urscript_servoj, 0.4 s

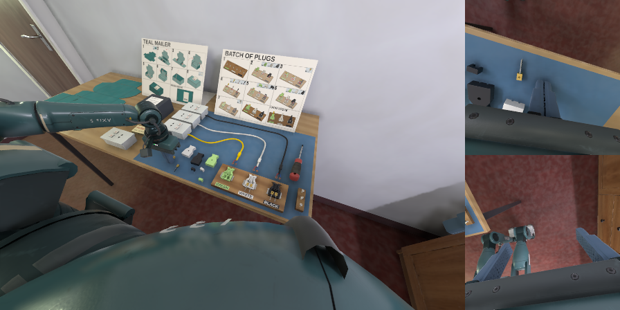R joints -6 111 11 126 110 -82 38, 329 -350 201, 0 0 -100, 0 -100 0, 110. L joints 91 82 -113 112 -98 70 35, 363 406 14, 0 0 -100, -7 100 0, 0. Torso joints 357. Base. Head 23 49. Camera 101 30 482, 61 26 -75, 39 -92 0
servoj([-0.1002, 1.9371, 0.1972, 2.1962, 1.9196, -1.4295, 0.6545]) # right
rq_move(0) # right
servoj([1.5962, 1.4336, -1.9666, 1.9485, -1.7078, 1.2254, 0.6095]) # left
rq_move(254) # left
set_torso([0.357])
set_base([0.000, 0.000, 0.0000])
set_head([0.3990, 0.8488])

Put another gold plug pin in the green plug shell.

servoj([1.6212, 1.4486, -1.9389, 1.9726, -1.6913, 1.2756, 0.6122]) # left
rq_move(255) # left
set_head([0.3973, 0.8487])
